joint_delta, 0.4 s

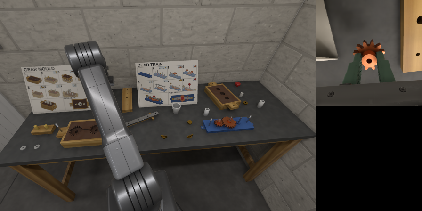R joints -13 60 49 0 71 24, 731 93 104, 0 0 -100, -18 -98 0, 23. Torso joints 458. Base. Camera -87 -22 705, 70 -20 -69, -27 -96 0

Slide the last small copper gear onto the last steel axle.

R556415594500491439477
